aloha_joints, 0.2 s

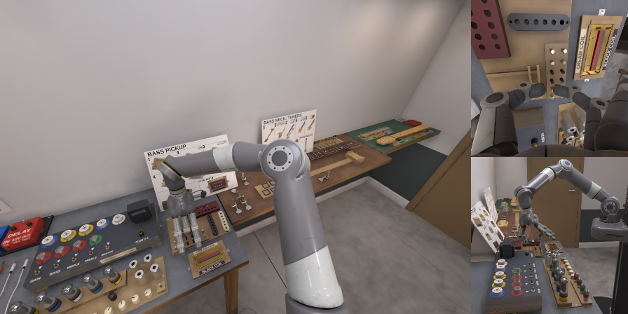R joints 4 52 61 93 -66 87 -157, 488 331 62, -17 -6 -98, -94 -30 18, 13, tips 0 -19 158, 30 125 157, 0 16 160, -30 123 158. Torso joints 744. Base. Camera 27 152 745, 81 -4 -58, -5 -100 0
[0.070, 0.902, 1.067, 1.615, -1.146, 1.517, -2.741, 0.08, 0.000, -0.019, 0.158, 0.030, 0.125, 0.157, 0.000, 0.016, 0.160, -0.030, 0.123, 0.158, 0.744, 0.000, 0.000, 0.000]

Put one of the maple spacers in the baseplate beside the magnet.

[-0.004, 0.958, 1.027, 1.504, -1.179, 1.552, -2.842, 0.08, 0.000, -0.020, 0.158, 0.030, 0.125, 0.157, 0.000, 0.016, 0.160, -0.030, 0.124, 0.157, 0.744, 0.000, 0.000, 0.000]
